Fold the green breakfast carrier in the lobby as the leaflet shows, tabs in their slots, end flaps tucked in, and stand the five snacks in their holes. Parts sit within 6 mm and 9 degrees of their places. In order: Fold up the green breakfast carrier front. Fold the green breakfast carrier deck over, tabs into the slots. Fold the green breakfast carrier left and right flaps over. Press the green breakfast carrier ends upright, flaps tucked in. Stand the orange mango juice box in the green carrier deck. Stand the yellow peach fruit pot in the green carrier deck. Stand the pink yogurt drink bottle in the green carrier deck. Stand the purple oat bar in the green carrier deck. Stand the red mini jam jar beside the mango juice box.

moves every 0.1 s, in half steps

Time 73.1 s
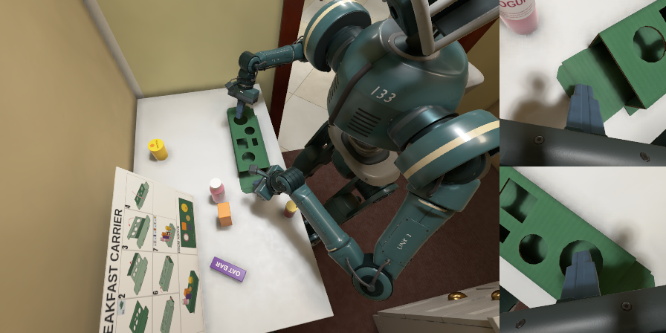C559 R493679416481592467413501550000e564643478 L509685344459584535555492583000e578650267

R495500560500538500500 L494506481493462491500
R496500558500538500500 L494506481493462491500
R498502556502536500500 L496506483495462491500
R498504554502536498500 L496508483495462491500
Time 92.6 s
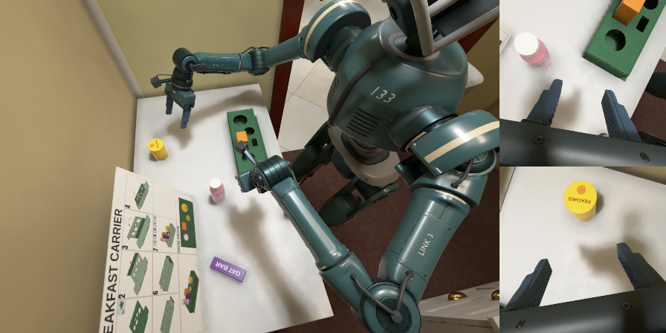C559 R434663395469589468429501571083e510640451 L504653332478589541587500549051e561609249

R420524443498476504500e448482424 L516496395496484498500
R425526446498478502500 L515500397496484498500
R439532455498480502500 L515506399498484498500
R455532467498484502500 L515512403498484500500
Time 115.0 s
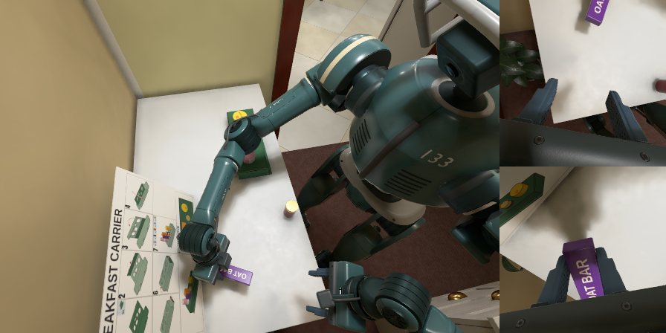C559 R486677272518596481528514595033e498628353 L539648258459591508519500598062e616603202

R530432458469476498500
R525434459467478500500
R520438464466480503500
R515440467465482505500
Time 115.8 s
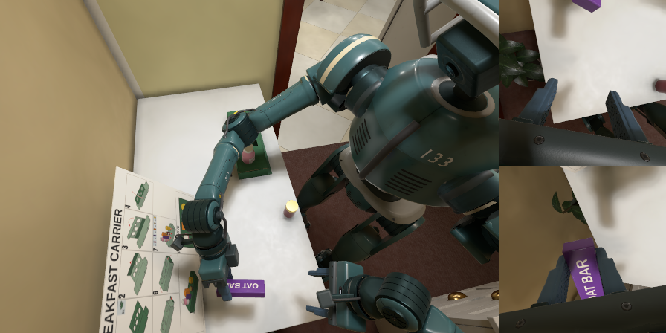C559 R492653259521581446503555583033e497628359 L539648258459591508519500598062e616603202

hold
R500500500500500500500
hold
B497501500
B488505499
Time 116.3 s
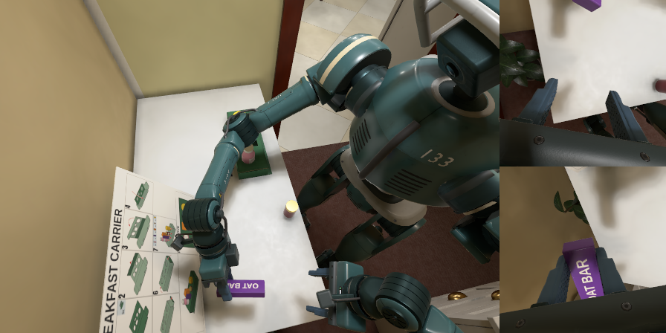C559 R492653259521581445503556583033e497629359 L539648258459591508519500598062e616603202

B476511499
B463518498
B454523498
R502498499 B447526497
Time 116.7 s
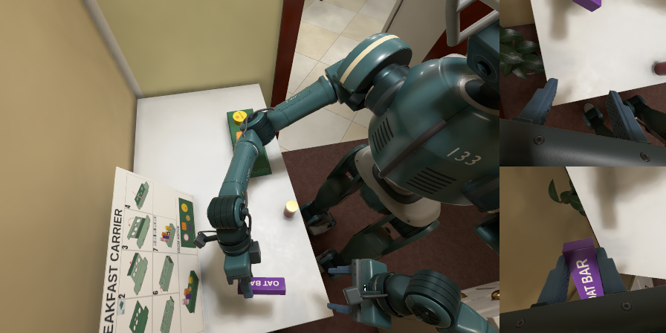C559 R507653261521581444503556583033e513629361 L554648259459591509519500598062e630603203

B444527497
B444527497
B447525497
B454522497
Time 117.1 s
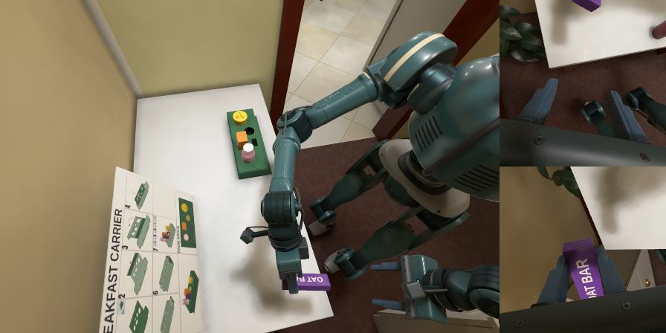C559 R533652263520581444504556583033e539629363 L579648261459591509520500598062e655603204

B463518498
B475512499
B488506499
hold
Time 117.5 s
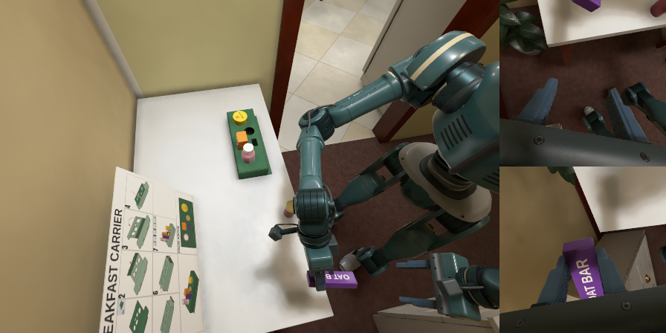C559 R546652264519581444504556583033e552629364 L592648262459591509521500598062e668603205

hold
hold
hold
hold
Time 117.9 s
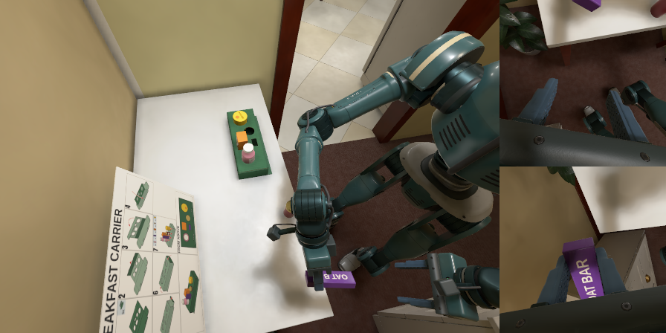C559 R545653264520581444504556583033e552629364 L591648262459591509521500598062e667603205

hold
hold
Re510514492
Re525532481
Re535542474
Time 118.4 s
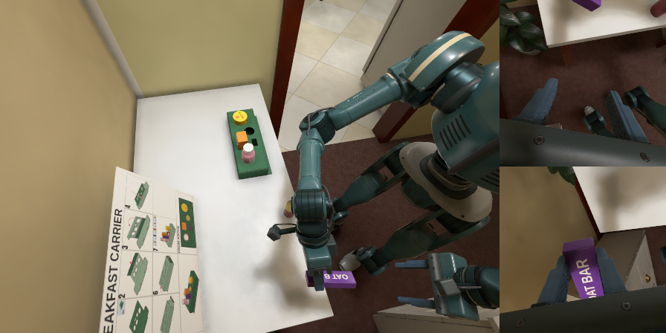C559 R545652264520581444504556583033e554632363 L591648262459591509521500598062e667603205

R500502500e541542469
Re543540465
Re544536463
Re546530462
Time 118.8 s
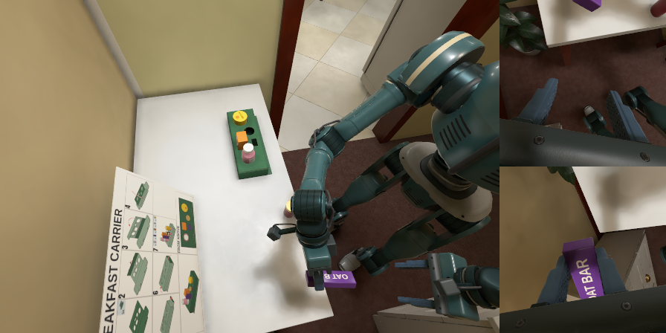C559 R545652264520580444504556582033e563640356 L592648262459591509521500598062e667603205

R500502500e547524460
R500498518497500503500e531524489
R496494549491498512500
R488486577487498521500
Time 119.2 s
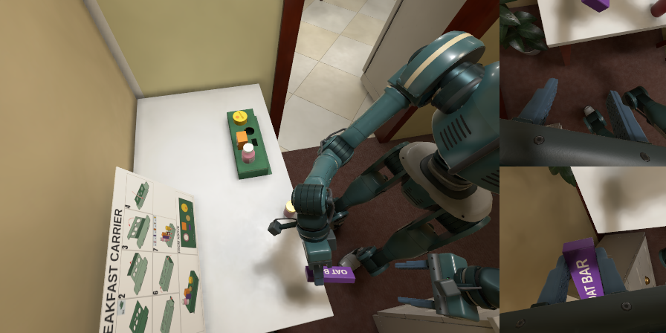C559 R545652267518580443503558582033e570646355 L592648262459591509521499598062e667603205

R483482595484498525500
R478482600483500529500
R473482603482502531500e517534599
R469484602484504533500e524528596
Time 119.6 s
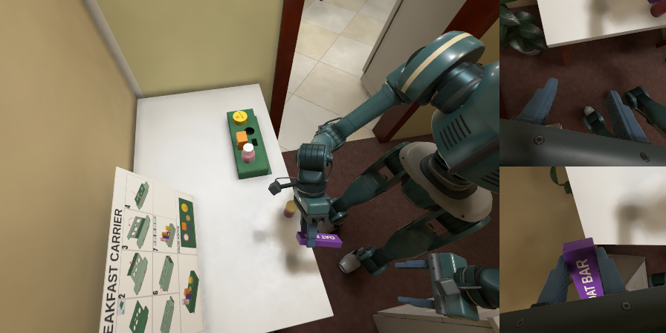C559 R540648289501574432488567573033e572654375 L592648262459591509521499598062e667603205

R465486601488508534500e530522598
R463488600490510535500e534516599
R461488602490512535500e541512596
R461490600492514535500
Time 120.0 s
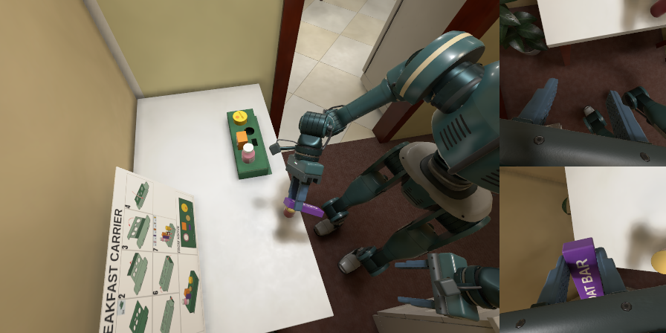C559 R534645308481566428477569569033e579658395 L592648262459591509521499598062e667603205

R464492598496516534500
R466496599498518534500
R468498599500518533500
R470500600502518533500
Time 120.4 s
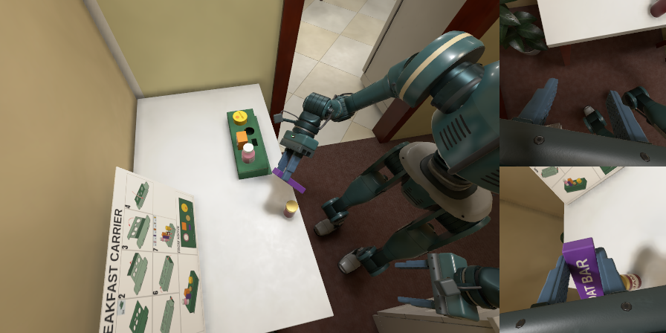C559 R526644331455555430467563570033e592659413 L592648262459591509521499598062e667603205

R472502600504520534500
R476504599507520532500e586502535
R480504598509520531500e586508517
R481508596511522530500e584504512
